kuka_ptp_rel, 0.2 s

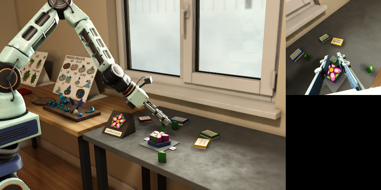R joints 2 43 -46 123 138 32 59, 494 -377 925, 56 -43 -71, -61 -79 0, 30. Torso joints 367. Base. Camera -398 -1093 1343, 71 66 -27, 67 -74 -4

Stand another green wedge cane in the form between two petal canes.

PTP_REL {A1 -0.72, A2 2.20, A3 1.49, A4 -3.25, A5 1.88, A6 -2.23, A7 1.52}
GRIP(0.0)
